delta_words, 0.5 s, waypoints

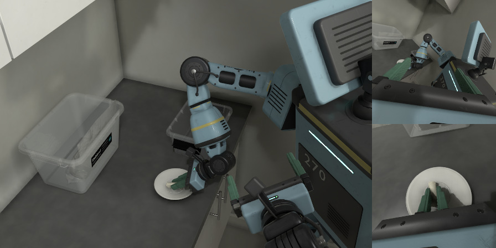R -43 1076 967, -76 63 12, 16 0 99, 14. L 140 560 534, -8 19 98, 92 -36 15, 110. Camera 1097, 0 64 77, 100 1 0

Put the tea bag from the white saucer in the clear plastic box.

R left 63 up 142 away 63 tipaway 1 ccw 20 tipright 1 close 7 L right 0
